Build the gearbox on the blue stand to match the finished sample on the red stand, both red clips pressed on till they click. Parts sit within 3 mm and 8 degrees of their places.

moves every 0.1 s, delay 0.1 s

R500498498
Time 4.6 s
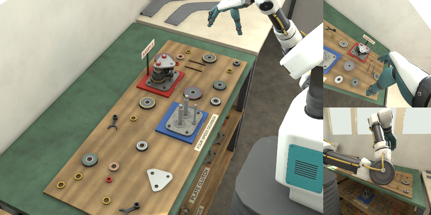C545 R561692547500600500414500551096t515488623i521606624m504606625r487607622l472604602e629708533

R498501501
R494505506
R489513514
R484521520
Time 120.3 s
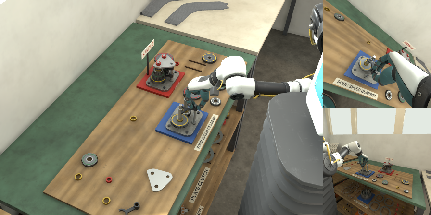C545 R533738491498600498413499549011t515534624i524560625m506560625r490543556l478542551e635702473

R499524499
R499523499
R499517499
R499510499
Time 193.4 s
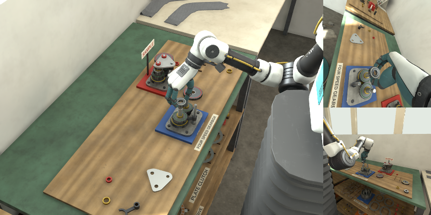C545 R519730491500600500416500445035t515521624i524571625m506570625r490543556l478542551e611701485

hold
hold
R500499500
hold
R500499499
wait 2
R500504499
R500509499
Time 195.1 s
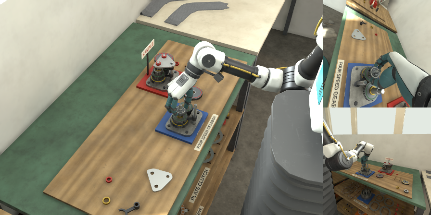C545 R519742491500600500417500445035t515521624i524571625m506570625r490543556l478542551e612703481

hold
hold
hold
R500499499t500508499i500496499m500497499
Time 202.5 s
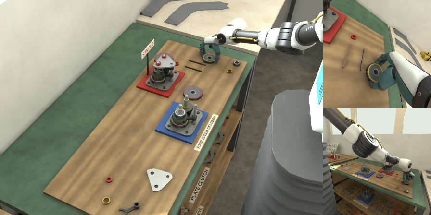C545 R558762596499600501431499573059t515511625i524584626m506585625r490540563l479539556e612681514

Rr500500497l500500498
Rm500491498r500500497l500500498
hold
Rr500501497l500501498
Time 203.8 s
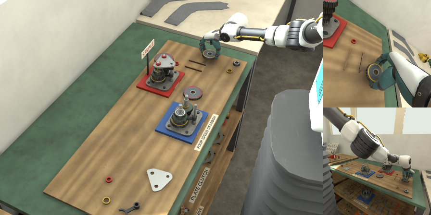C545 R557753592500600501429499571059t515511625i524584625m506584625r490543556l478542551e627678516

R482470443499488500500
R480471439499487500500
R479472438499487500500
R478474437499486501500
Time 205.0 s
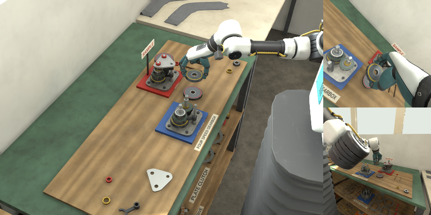C545 R531727519499600501403499523059t515511625i524584625m506584625r490543556l478542551e632693498

R484503457499491500500
R490508472500494500500
R495508483500496500500
R498504493
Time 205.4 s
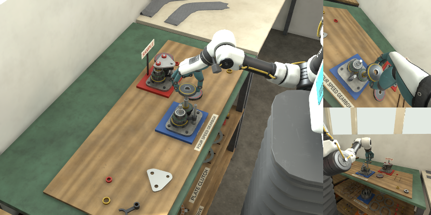C545 R525729503499600500401499512059t515511625i524584625m506584625r490543556l478542551e624703482

R499500497
hold
hold
hold
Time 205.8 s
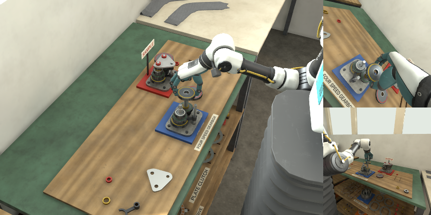C545 R525730502499600500401499511059t515511625i524584625m506584625r490543556l478542551e624703481

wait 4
R500499501
hold
hold
hold
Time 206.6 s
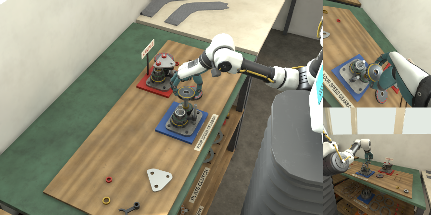C545 R525730503499600500401499511059t515511625i524584625m506584625r490543556l478542551e624703481

R501503499
R501508500
R501511500
R500511499
R500512499
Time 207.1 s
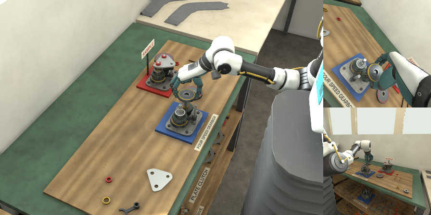C545 R526734503499600500401499511059t515511625i524584625m506584625r490543556l478542551e625703480

R500513499
R500514499
R500514500
R500511500
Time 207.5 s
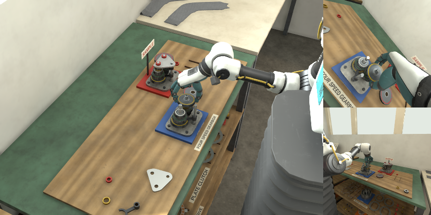C545 R525740503499600500401499511059t515511625i524584625m506584625r490543556l478542551e625704478

R500507500
hold
hold
R500498499t498519497i498491499m501492499
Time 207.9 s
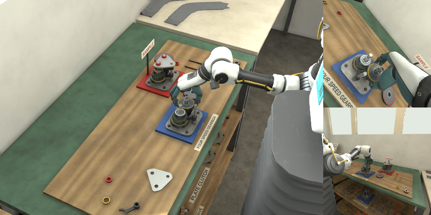C545 R525744503499600500401499511059t516511625i525584625m506584625r490543556l478542551e625704477

hold
hold
R500499500t500509499i499496500m500496499
Rt501500500i500500501m499500500
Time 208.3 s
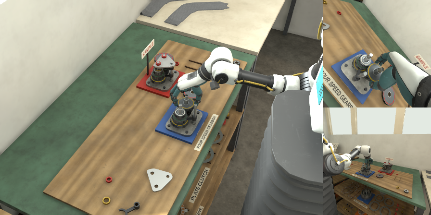C545 R525744503499600500401499511059t515511624i524584625m507584625r490543556l478542551e625704477

Rt501498500i500502500m500502500
Rt500496500i500504500m500504500
Rt499494500i500505500m500505500r500499502l500499502
Ri500503500m500503500r500500504l500498504
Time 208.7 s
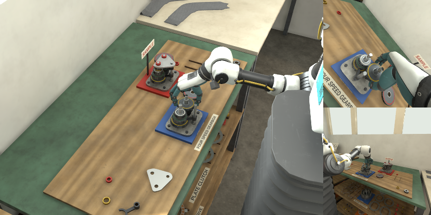C545 R526744503499600500401499511066t516507624i524588625m506588625r490543556l478542551e625704477

Rt500498500r500499504l500499503
Ri499500500r500497504l501498503
R500494498r500497504l501498503
R500487499r500499505
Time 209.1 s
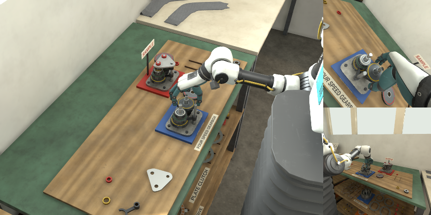C545 R526744503499600500401499511071t515504624i524590625m506590625r490541561l478539556e626704477

R499475499
R499462500r500500502l500500501
R506462508500506500500r500500501
R518475524498515500500l501501501
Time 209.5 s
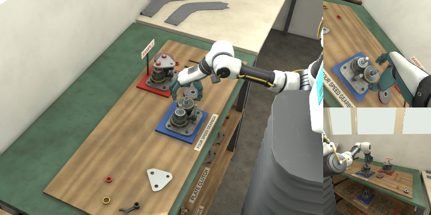C545 R526732503498600500401498512071t516504624i524590626m506590625r490540565l478538558e626702483

R528492537497524500500l501501501
R532504544496528501500t499500500
R533511545496529501500
R533513544497529502500
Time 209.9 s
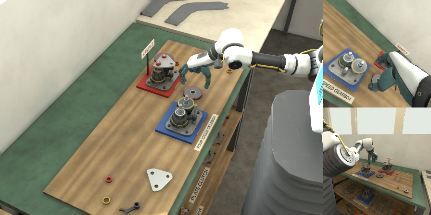C545 R537730518497600496410499544071t515504624i524590626m506590625r490540566l479539559e642688501

R533515544497529502500
R533516544497529502500
R532518544497529503500
R532520544498529503500
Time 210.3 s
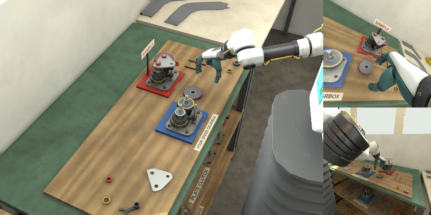C545 R551737537492599494435500576071t515504624i524590626m506590625r490540566l479539559e651673512

R532521543499529503500
R532522543499529503500
R533524543499529503500
R532525542499528503500
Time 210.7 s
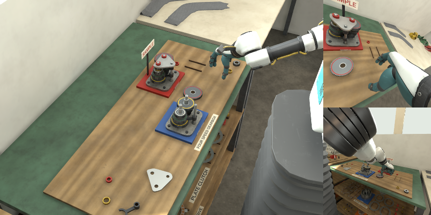C545 R564747555485599496470500596071t515504624i524590626m506590625r490540566l479539559e652671512

R529523538500526503500
R524519531500522503500
R517513522500516502500
R512509515500510501500
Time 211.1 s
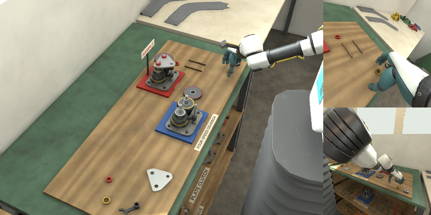C545 R576756570480598500504501600071t515504624i524590626m506590625r490540566l479539559e650676509

R506504508501506500500
hold
hold
hold
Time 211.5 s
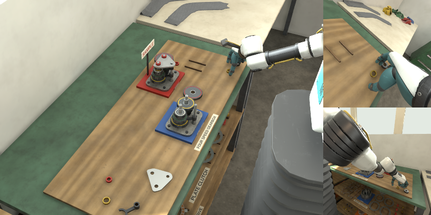C545 R578758573480598502512500599071t515504624i524590626m506590625r490540566l479539559e649677509

R499499499
hold
Rt500498500i499502500m500494499
Rt500493500i496507500m499474490
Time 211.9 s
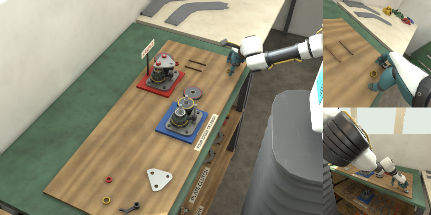C545 R578758573480598502512500599071t515504624i523590626m506588625r490540566l479539559e649678508

Rt500488500i494513499m499461472
Rt500487499i493513498m500464458
Rt501491498m502481466
hold
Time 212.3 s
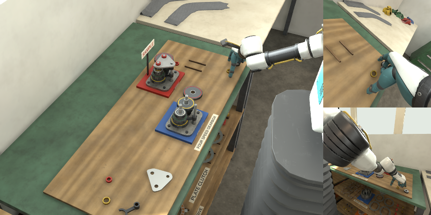C545 R578758573480598502512500599071t515490624i516606624m506545584r490540566l479539559e649678508

Rm500498493
Rm500500495
Rm500500496
hold
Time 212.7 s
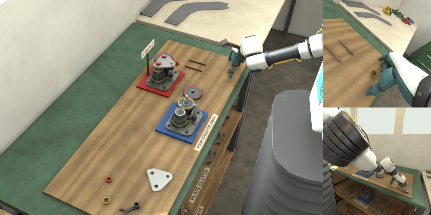C545 R578758573480598502512500599072t516488623i515606624m506543575r490540566l479539559e649678508

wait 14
Rt499515502i500493502
Rt500518499i500488502
Rt500517495i500488501
Rt500512487i500488495
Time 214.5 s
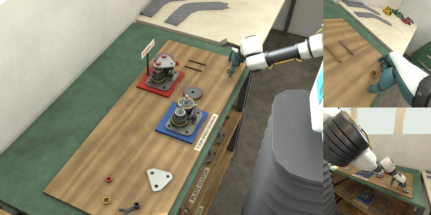C545 R578758573480598502512500599052t515503623i515596626m506543575r490540566l479539559e649678508

Rt501510485i500489489
Rt501512489i501488483
Rt500506494i501490487
Ri501492493
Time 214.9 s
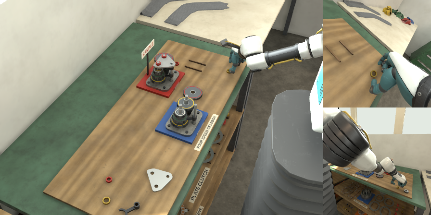C545 R578758573480598502512500599028t516518608i516579611m506543575r490540566l479539559e649678508

Rt500502499i500497498
Rt500501500
Rt500504499i500497499m500500498r500500499l500500499
Rt500499500i500499500m500500499r500500501l500500501
Rt500502500i500496500m500500499r500500499l500501500
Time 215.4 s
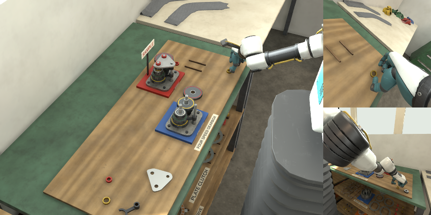C545 R578758573480598502512500599022t516521606i517572607m506543573r490540566l479539559e649678508

Rt500498501i500500501m500500501r500500501l500500501
R500499499t500503499i500497499m500500499r500500499l500500499
R499503500t501500500i500501500m500500501r500500501l500500501
R499508500
R499513499
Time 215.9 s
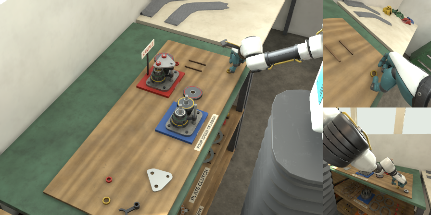C545 R578760573480598502512500599021t517522606i517571607m506543574r490540566l478539560e648680507

R499514499
R499512499
R499509499
R500505499r500500499
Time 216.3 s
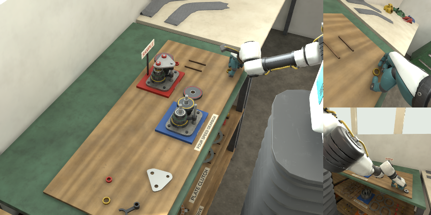C545 R578765573480598502512500599022t517521606i517572607m506543574r490540567l478539560e645684504

R500503499
hold
hold
hold
Rt500508500i501492500
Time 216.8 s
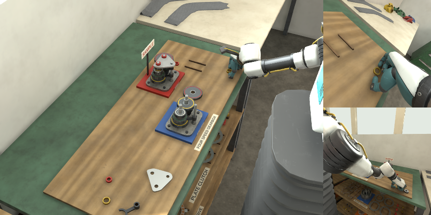C545 R578766573480598502512500599022t517521606i517572607m506543574r490540566l478539560e644685503

R499499499t500512500i501489500
R498499499i501490500
Rt500506500i500498500
R499499500t500497499i500498498m500500499l500500499
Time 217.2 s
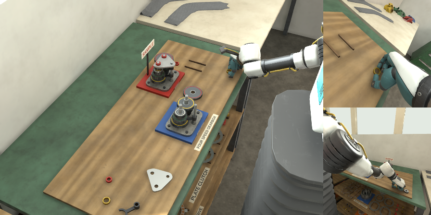C545 R578766573480598502512500599011t517529607i517565608m506543574r490540566l478539560e644685503

Rt501500498i501495497m500500497r500500497l500500497
Rt501503497i502492496l501500497
Rm500500497r500500497
Rt500507498i501491498m500500497r500500497l501501498
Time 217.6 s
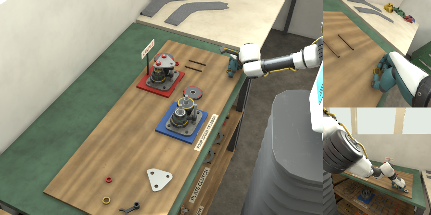C545 R578766573480598502512500599011t518528606i518564607m506543571r490540563l479539557e644685503

Ri501491497m500500497l501500498
Rt500503499i501493498m500500497r500500497l500500498
Rt500501499i501495498m500500497r500500497l500500498
Rm500500497l500500498
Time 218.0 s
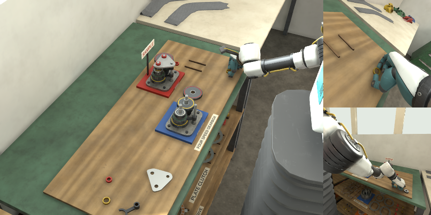C545 R578766573480598502512500599010t518528606i518564608m506543567r490540560l479540554e644685503

Rr500501498l500501498
Rm500501498
hold
Rr499502499
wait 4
R499499499
R498499498
hold
